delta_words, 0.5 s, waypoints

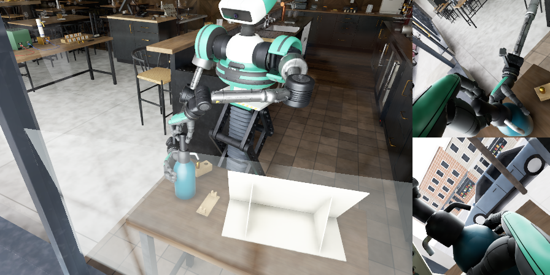R -81 676 866, 69 0 -73, -73 0 -69, 85, tips 15 -9 124, 20 91 125, 4 92 126, -13 91 122, -28 91 109. L -75 527 865, 0 100 -1, 78 0 -62, 20, tips 16 -29 124, 23 -63 126, 6 -65 125, -9 -41 57, -21 -40 52. Base. Camera 802, 1 52 86, 100 -2 0

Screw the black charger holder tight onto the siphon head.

R right 0 tipaway 0 close 15t501512503i500491500m500496500r500496500l500500500 L up 1 away 1 cw 37 close 15t500474490i498514495m500512495r499497498l500499498 B500500500
